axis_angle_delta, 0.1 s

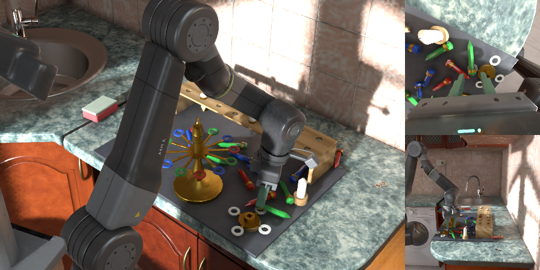R 434 -208 72, -3 14 -99, -99 -17 1, 38. Base. Camera -538 -454 996, 74 30 -60, 38 -92 0

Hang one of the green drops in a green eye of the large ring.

position: 0.0 0.1 -0.8
base: 0.0 0.0 0.0
